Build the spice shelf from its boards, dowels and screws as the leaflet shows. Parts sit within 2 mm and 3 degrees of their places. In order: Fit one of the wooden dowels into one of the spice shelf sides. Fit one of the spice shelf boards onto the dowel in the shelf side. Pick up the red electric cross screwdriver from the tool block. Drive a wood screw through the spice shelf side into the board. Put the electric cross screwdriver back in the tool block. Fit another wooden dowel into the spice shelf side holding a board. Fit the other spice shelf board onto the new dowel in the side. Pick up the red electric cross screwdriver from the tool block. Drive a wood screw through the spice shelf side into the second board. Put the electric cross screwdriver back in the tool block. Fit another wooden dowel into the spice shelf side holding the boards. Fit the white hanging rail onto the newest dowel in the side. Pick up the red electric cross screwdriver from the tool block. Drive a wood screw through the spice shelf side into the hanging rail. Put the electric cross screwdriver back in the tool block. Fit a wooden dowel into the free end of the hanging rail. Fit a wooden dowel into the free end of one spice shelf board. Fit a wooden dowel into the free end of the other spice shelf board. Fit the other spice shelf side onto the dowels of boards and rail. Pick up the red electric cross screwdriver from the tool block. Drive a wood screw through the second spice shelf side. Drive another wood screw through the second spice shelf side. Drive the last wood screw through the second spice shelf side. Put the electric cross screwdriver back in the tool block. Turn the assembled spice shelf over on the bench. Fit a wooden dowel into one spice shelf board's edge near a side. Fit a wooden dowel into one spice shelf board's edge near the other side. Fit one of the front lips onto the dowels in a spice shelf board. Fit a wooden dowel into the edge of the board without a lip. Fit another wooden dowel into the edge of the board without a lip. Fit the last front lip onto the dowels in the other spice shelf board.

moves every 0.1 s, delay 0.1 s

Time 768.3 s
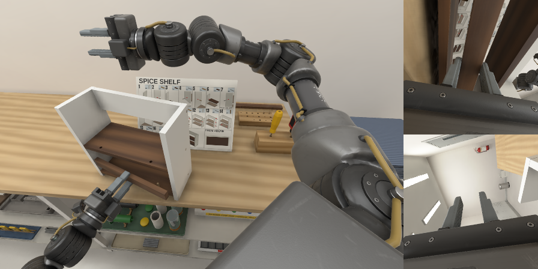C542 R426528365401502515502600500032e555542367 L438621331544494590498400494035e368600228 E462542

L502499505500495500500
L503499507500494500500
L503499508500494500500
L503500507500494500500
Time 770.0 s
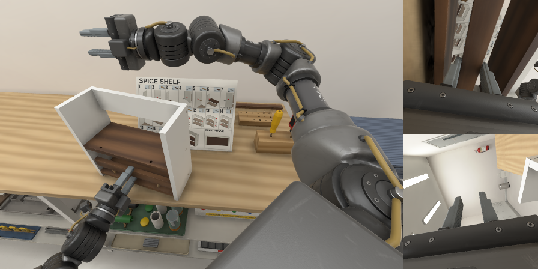C542 R426529365401502515502600500032e556542366 L440620336530494595499400494035e373606231 E462542

L501500499
hold
L501501499
L501502499500500500500
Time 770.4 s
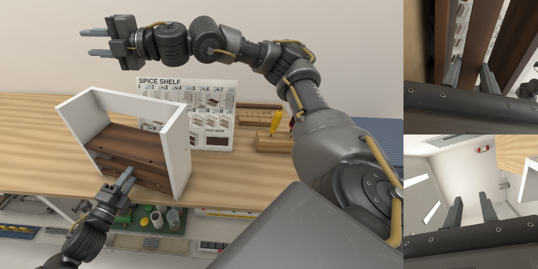C542 R426529365401502515502600500032e556542366 L440621336530494595498400494035e374606231 E462542

L501504499
L501505499
L501506499
L501507499
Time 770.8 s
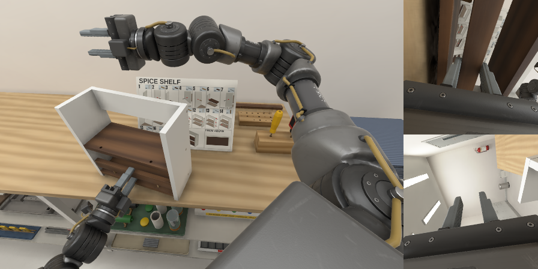C542 R426529365401502515502600500032e556542366 L440622336530494595498400494035e374607231 E462542

L501507500
L501508499
L501508499
hold
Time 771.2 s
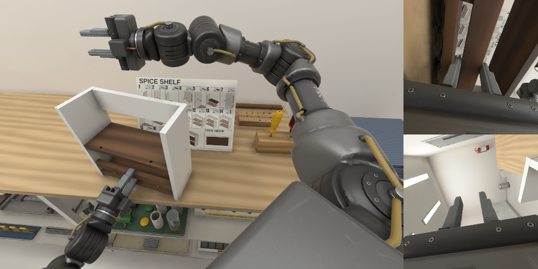C542 R426528365401502515502600500032e555543367 L440623336530493595498400493035e375608231 E462542

hold
L501506499
L501505499499500501510
L501503499499500501506
L501501499
L501500499
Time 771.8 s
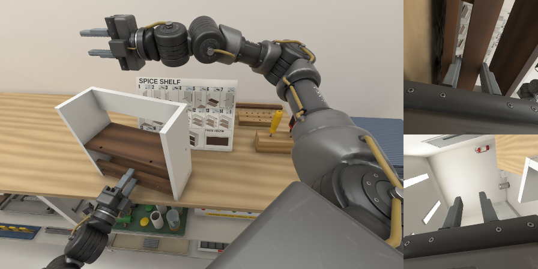C542 R426529365401502515502600500032e556543367 L440623336530494595498400494035e375608231 E462542

L501499499
hold
R500500498500500499468 L500499499
R498503492498497496500 L498499496
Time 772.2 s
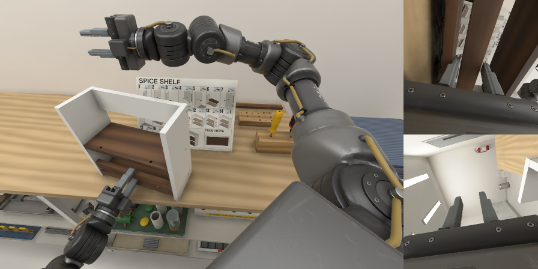C542 R426528365401502515502600500032e556542366 L440623336530494595498400495041e374608230 E462542

R495507483496493492500 L497500492
R493514470494489485500 L495499486
R493520459492486479500 L493498481500500500460
R496527450491485473500 L492495479499500505500
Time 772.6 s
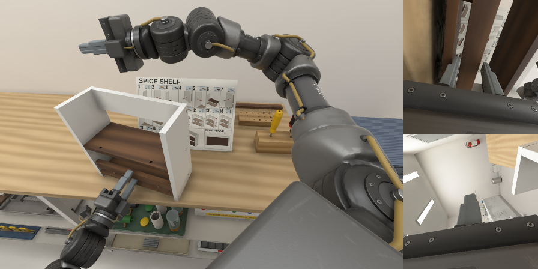C542 R425532359401513506513599495000e553538366 L439623333530494595499400495041e373608228 E462542

R500533447492486468500 L491493482497500512500
R507540449494489465500e466460488 L491490490494501521500
R513545454497492464500e463461485 L491489498491502529500
R518548461500496465500e462465483 L491488503489505534500
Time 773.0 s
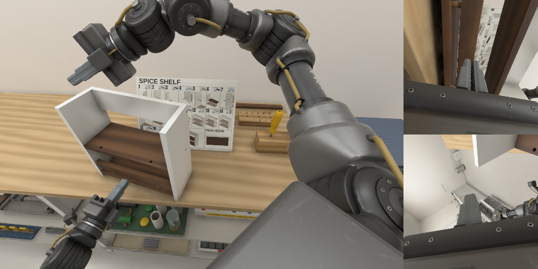C542 R425545338416551485553584491000e542525363 L436621326530503595514401499000e367601223 E462542

R521550468503500466500e459470481 L491489504489507536500
R524553474507503467500e456474479 L490490505489509536500
R525555479510505469500e452479477 L489491504488511535500
R526557484514507471500e451476470 L487491504488513534500
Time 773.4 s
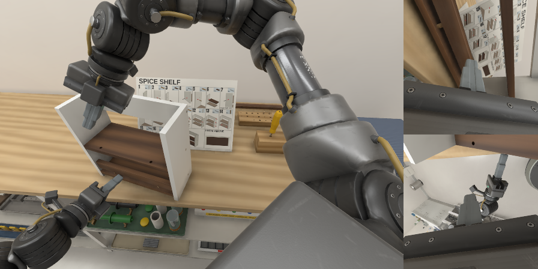C542 R433565324449585486586551494000e526513356 L432616327530532590559420508000e359575231 E462542

R527558488516509473500e448473462 L486492504487515534500
R527556493519511475500e445476456 L484493504486518534500
R527554496521513478500e439484450 L482494505485521533500
R526553498524514481500e434494443 L481499505485523531500
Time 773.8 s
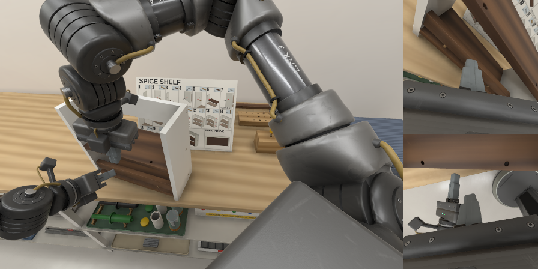C542 R444589319485598510598516489000e505504342 L426613329526559577591458502000e362544241 E462542

R525551501525514484500e432507440 L482501506486523528500
R522542508523512488500e443519452 L487504508488520522500
R519532514518509492500 L493505514490516516500
R515520520510505496500 L501507521494509509500
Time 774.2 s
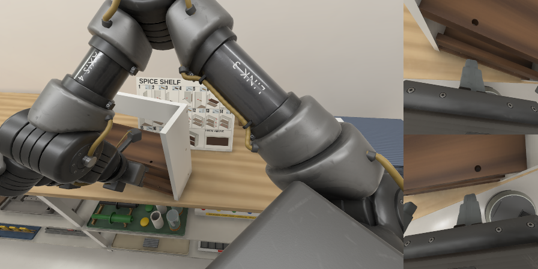C542 R454609320512590543596500473000e480506321 L419613332519580556597493477000e373526250 E462542

R512512523504502498500 L506506526497504504500
R508506520 L507506521
R505503513 L506503514
R502501506 L503501506
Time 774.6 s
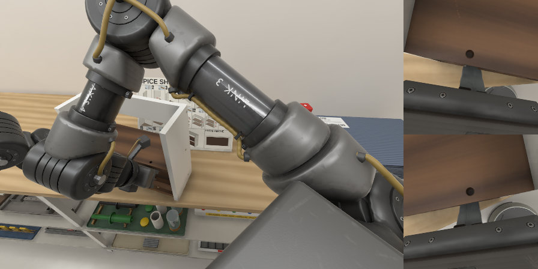C542 R459615329518585550595499468000e477511321 L420616341517585549595499469000e381527258 E462542

hold
hold
L500500500
hold
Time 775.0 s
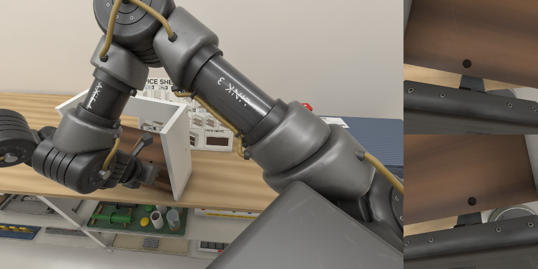C542 R459616330518585550595499468000e477512323 L421616342517585550595499469000e382527260 E462542

hold
hold
R499500499
R499500499
hold
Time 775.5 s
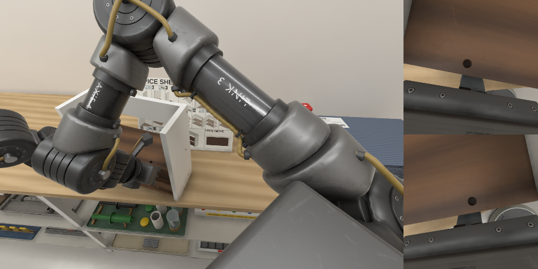C542 R459616330518585550595499468000e477512322 L421616342517585550595499469000e382527259 E462542

hold
R500501500 L500501501
R500502500 L500502501
R500504501 L500504502
R500506502500500501500 L500506503
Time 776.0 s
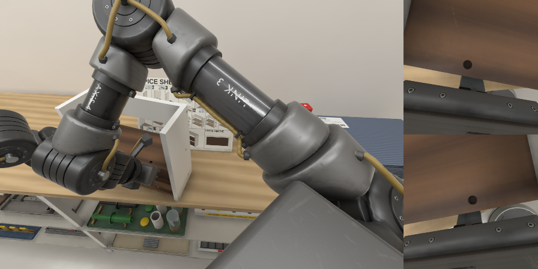C542 R459616330517585550595499468000e477512322 L421617342517585550595499469000e382527260 E462542

R500509502 L500508502e503503504
R500510501 L501510501500501501500
R500511501 L501512501
R500515501 L501516501
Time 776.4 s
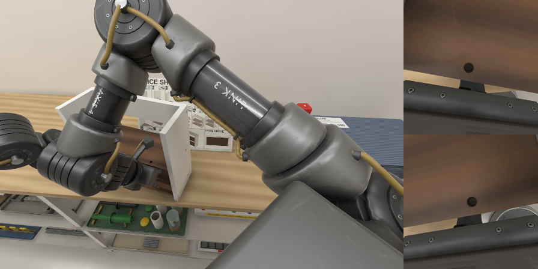C542 R458619331517585551595500468000e476514324 L420619344516585551595500469000e383528261 E462542

R500518502 L501519501
R500520502 L501521502
R500522502 L501523502
R500524503 L501525502
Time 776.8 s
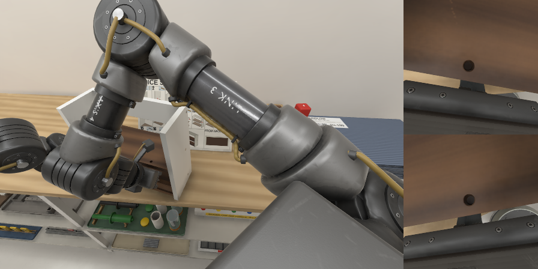C542 R458621332517584552595501468000e474517325 L420621345516584552595501469000e382531263 E462542

R500523503 L501525502
R500522503 L501523502497500499500
hold
hold
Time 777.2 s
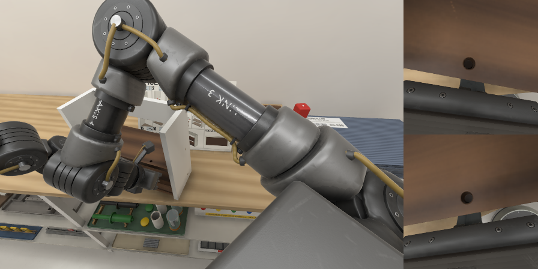C541 R458622333516583553595502468000e472519325 L420622346516583553595502469000e381533264 E462542

L501524502
L500525502
hold
L500526502
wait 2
R501519503 L500523502
R500516502 L500520502
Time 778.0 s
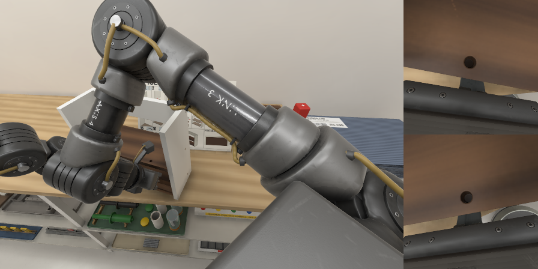C541 R458622333516583553595502468000e472519325 L420622346516583553595501469000e381533264 E462542

R500511502e501501502 L500514501
R500504501 L500508501
R499498499 L500500499
R498490495 L499493496
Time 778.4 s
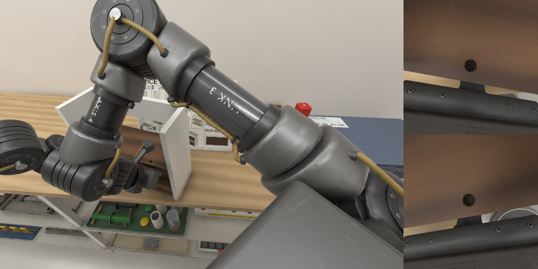C542 R458621330517585551595500468000e474516322 L420622343517585551595500469000e382531261 E462542

R496481486 L497484489
R494476477 L495477481
R490476470501500500500 L492479472e488478478
R487476470501501501500e495478467 L490483468
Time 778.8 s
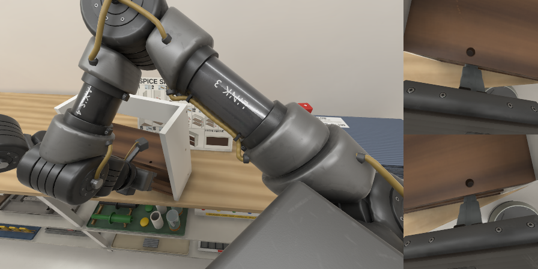C542 R457614324517585550595500468000e475512319 L419615338517585550595500469000e380526257 E462542

R484468480502502503500e503468465 L490489472
R484457493503504505500e513464475 L492494480
R487448506503505507500e523464488 L497498489
R491445517503506509500e530461490
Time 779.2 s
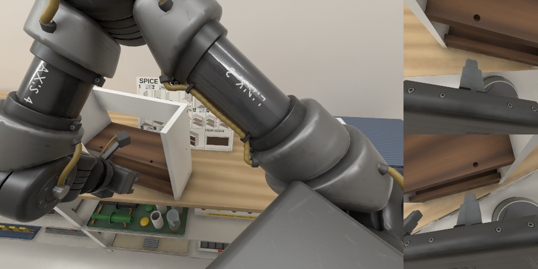C542 R450596318514584553593508464000e479496307 L416611328517585550595500469000e375520248 E462542

R496445524503506509500e534460489 L501501501
R500448527503506509500e535466495
R505450531503507509500e537473505
R510453536503507509500e540478511
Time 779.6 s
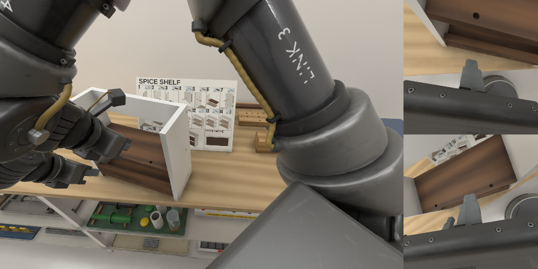C542 R449575329508583555588521457000e493482305 L416611328517585550595500469000e374520248 E462542

R517457542502507509500e543480516
R523462545502507509500e545484519
R528467547502508510500e547488523
R531472548501509510522e548493524
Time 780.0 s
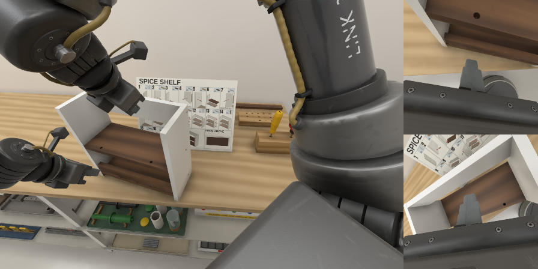C542 R456560344503582557581531450000e507476309 L416611327517585550595500469000e374520248 E462542

R534478548501509510500e548497525
R536483548500510510500e549500525
R539489548500510510500e549504526
R541492549500511510500e548508525
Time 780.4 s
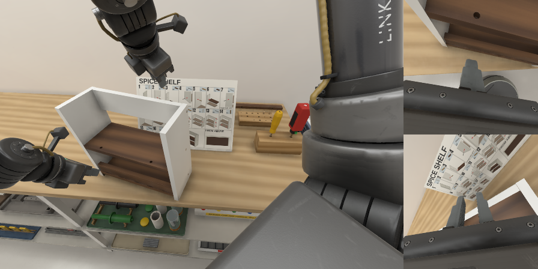C542 R472551366498583556566543439022e532475322 L416611328517585550595500469000e374520248 E462542

R541496546499511510500e546511523
R540499544499511510500e544513521
R541502543499512510500
R544505543498514511500e544525527
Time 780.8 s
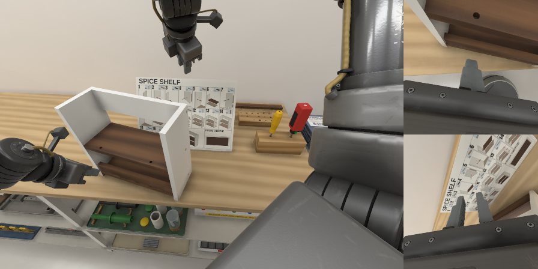C542 R489550385495583555548550429022e550480332 L416611328517585550595500469000e374520248 E462542

R545508543497514511500e543529527
R546512544497515511500e540529521
R546514542497516511500e536526515
R546516540497517511500e534528515
